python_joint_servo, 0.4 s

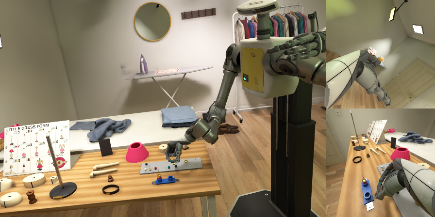R joints 24 1 -56 86 -27 -84 125, 609 59 823, 44 37 -82, 64 -77 0, 1, tips 18 38 122, 19 63 124, 7 47 74, -11 45 67. L joints -35 56 92 140 -114 68 -69, 329 530 1380, 98 -19 -11, -20 -98 -9, 104, tips 9 10 133, 25 -112 135, 6 -113 135, -11 -113 131. Torso joints 784. Base. Camera 800 1211 1481, -15 -94 -30, -97 20 -13
right.servo_j([0.418, 0.017, -0.970, 1.493, -0.475, -1.461, 2.181])
right.gripper.move(0.001)
right.move_thumb(0.018, 0.038, 0.122)
right.move_index(0.019, 0.063, 0.124)
right.move_middle(0.007, 0.047, 0.074)
right.move_ring(-0.011, 0.045, 0.067)
left.servo_j([-0.614, 0.981, 1.600, 2.442, -1.993, 1.183, -1.208])
left.gripper.move(0.104)
left.move_thumb(0.009, 0.010, 0.133)
left.move_index(0.025, -0.112, 0.135)
left.move_middle(0.006, -0.113, 0.135)
left.move_ring(-0.011, -0.113, 0.131)
torso.move(0.784)
base.move(0.000, 0.000, 0.000)

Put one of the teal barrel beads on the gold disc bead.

right.servo_j([0.575, -0.010, -0.965, 1.307, -0.373, -1.398, 2.236])
right.gripper.move(0.000)
right.move_thumb(0.018, 0.040, 0.121)
right.move_index(0.019, 0.061, 0.123)
right.move_middle(0.007, 0.047, 0.075)
left.servo_j([-0.614, 0.981, 1.603, 2.442, -1.990, 1.183, -1.208])
